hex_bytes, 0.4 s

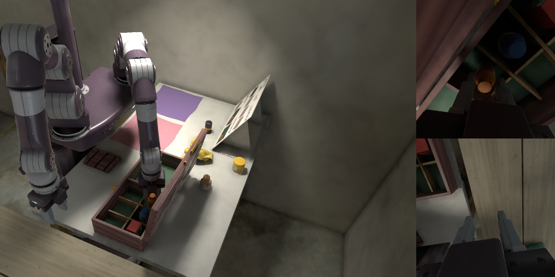R -362 816 550, 0 100 -1, -35 -1 -94, 42. L -111 985 765, 1 100 -1, -99 1 -16, 36. Base. Camera 1060, 7 66 75, 99 -11 0

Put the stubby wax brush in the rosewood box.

8008008008008008008DB7B87E76848008008009E0800800800
